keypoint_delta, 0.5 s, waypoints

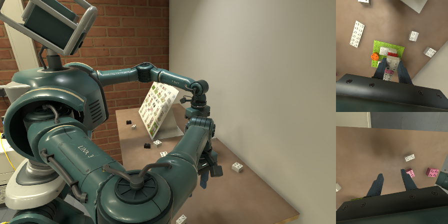R 88 436 425, 0 100 0, -83 0 -55, 48. L 133 412 740, 0 100 0, 83 0 56, 30. Base. Camera 1287, 0 39 92, 100 0 0

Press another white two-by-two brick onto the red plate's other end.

R500500500 L501522499491499494508499505 B500500500
